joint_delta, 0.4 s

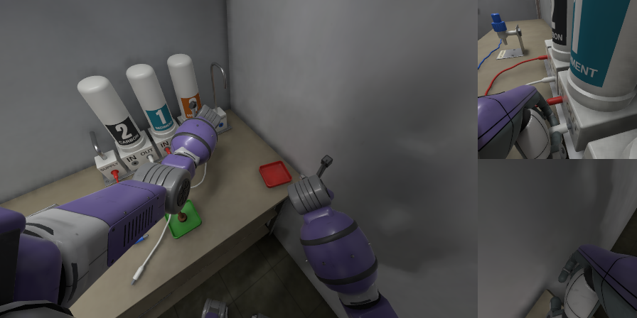R joints 26 13 -33 111 -20 -93 155, 477 -132 80, 76 24 -61, -14 -85 -51, 15, tips 17 26 107, 17 68 108, 6 43 74, -10 40 66. L joints 60 4 0 44 -34 -94 151, 554 358 28, 38 29 -88, 78 -61 14, 1, tips 17 -35 106, 18 -57 108, 6 -45 63, -10 -43 56. Torso joints 485. Base. Head 14 52. Camera 130 17 589, 60 15 -79, 24 -97 0

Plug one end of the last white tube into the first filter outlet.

R502498499495500501500501t500500500i500500500m500500500r500500500 L555502499394487542556499t505472480i507527477m500500500r500500500 B500500500 E500499
